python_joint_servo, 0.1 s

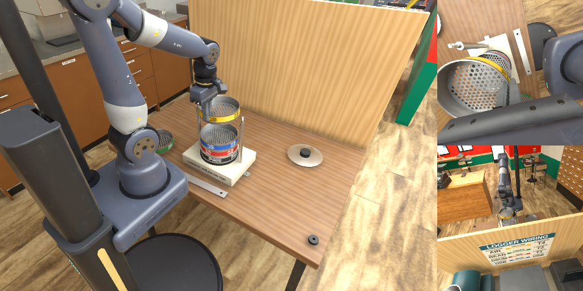R joints 11 2 116 0 63 -103, 319 -51 269, -1 0 -100, -100 -4 1, 3. Torso joints 556. Base. Camera -257 -542 758, 61 47 -63, 60 -80 -1
arm.servo_j([0.195, 0.038, 2.021, -0.003, 1.092, -1.801])
arm.gripper.move(0.003)
torso.move(0.556)
base.move(0.000, 0.000, 0.000)

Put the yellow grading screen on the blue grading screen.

arm.servo_j([0.195, 0.150, 2.115, 0.002, 0.880, -1.803])
arm.gripper.move(0.000)
